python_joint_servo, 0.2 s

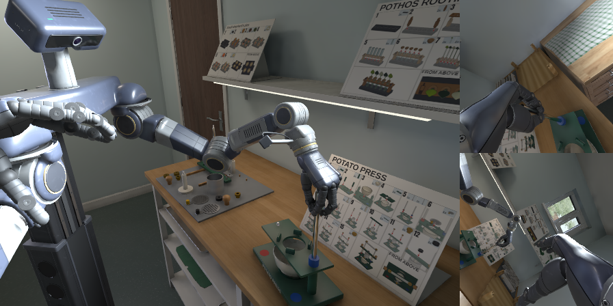R joints 81 70 -5 102 117 -102 -34, 320 -360 539, 67 23 -71, 36 73 58, 96, tips 15 -12 123, 21 106 124, 4 106 125, -13 107 122, -28 104 102. L joints -2 71 -28 54 43 -85 -19, 642 -11 284, -1 2 -100, -66 75 2, 0, tips 17 -40 124, 23 -51 124, 6 -59 125, -10 -41 57, -22 -42 51. Torso joints 709. Base. Camera 569 -629 675, -19 91 -37, 98 18 -6
right.servo_j([1.410, 1.222, -0.080, 1.782, 2.048, -1.788, -0.594])
right.gripper.move(0.096)
right.move_thumb(0.015, -0.012, 0.123)
right.move_index(0.021, 0.106, 0.124)
right.move_middle(0.004, 0.106, 0.125)
right.move_ring(-0.013, 0.107, 0.122)
right.move_little(-0.028, 0.104, 0.102)
left.servo_j([-0.034, 1.240, -0.494, 0.940, 0.744, -1.482, -0.324])
left.gripper.move(0.000)
left.move_thumb(0.017, -0.040, 0.124)
left.move_index(0.023, -0.051, 0.124)
left.move_middle(0.006, -0.059, 0.125)
left.move_ring(-0.010, -0.041, 0.057)
left.move_little(-0.022, -0.042, 0.051)
torso.move(0.709)
base.move(0.000, 0.000, 0.000)

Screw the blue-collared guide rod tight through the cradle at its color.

right.servo_j([1.410, 1.222, -0.080, 1.781, 2.048, -1.789, -0.594])
left.servo_j([-0.034, 1.213, -0.504, 1.004, 0.673, -1.470, -0.179])
left.move_thumb(0.018, -0.040, 0.124)
left.move_index(0.023, -0.051, 0.125)
left.move_middle(0.006, -0.059, 0.126)
left.move_ring(-0.009, -0.040, 0.058)
left.move_little(-0.022, -0.041, 0.052)
